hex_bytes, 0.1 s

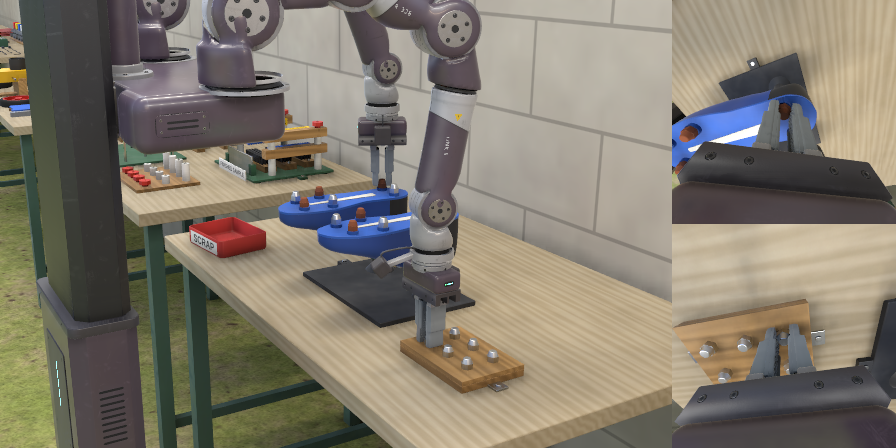R 150 608 1331, 0 100 0, -48 0 88, 16. L 90 447 1741, 1 100 1, 100 -1 -2, 16. Base. Camera 641, 0 30 95, 100 1 0

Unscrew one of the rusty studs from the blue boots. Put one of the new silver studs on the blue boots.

7FF7FF7C07FD8047E3DD8800800800803806555FFF800800800
